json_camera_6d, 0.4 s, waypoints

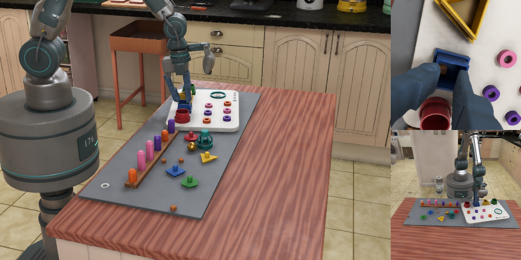R -31 -108 1572, 13 89 43, 99 -8 -12, 21. Base. Camera 669, 0 -90 -44
{"arm": {"position": [-0.031, -0.108, 1.572], "rotation": [0.075, -0.441, 0.894, 0.989, -0.085, -0.125], "gripper": 0.021}, "base": [0.000, 0.000, 0.000]}

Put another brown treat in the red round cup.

{"arm": {"position": [-0.031, -0.111, 1.533], "rotation": [0.114, -0.431, 0.895, 0.984, -0.076, -0.162], "gripper": 0.021}, "base": [0.000, 0.000, 0.000]}
